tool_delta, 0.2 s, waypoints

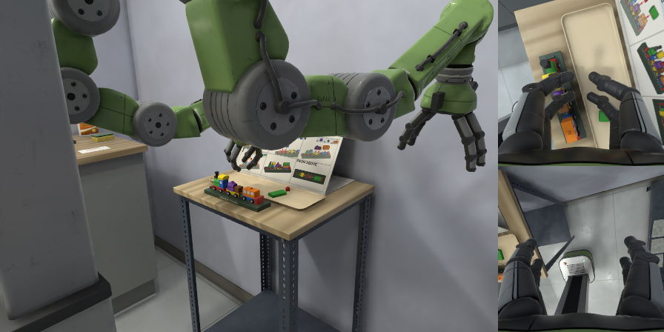R 398 184 691, 3 99 16, 56 12 -82, 126, tips 18 -74 147, 18 74 147, -18 74 147, -18 -74 147. L -34 288 1018, -19 90 38, 88 -1 47, 20, tips 18 18 146, 18 -18 146, -18 -18 146, -18 18 146. Base. Camera 389, -1 28 96, 100 4 0

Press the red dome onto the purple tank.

R500500500 L481547492487501522503t500502501i500498501m500498501r500502501 B500500500
